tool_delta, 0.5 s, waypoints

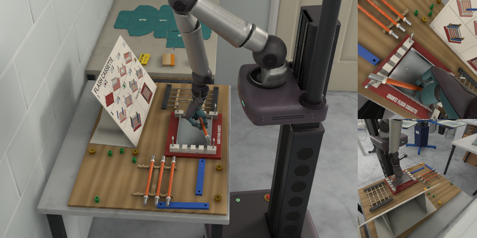R 83 1278 1524, 53 85 -5, -84 53 7, 0, tips 15 42 123, 23 50 125, 6 49 124, -10 42 56, -22 42 51. Base. Camera 1345, -1 63 78, 100 1 0

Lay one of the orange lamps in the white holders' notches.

R495499507501500500500t501510497i499495498m500496498r500499501l501499501 B500499500
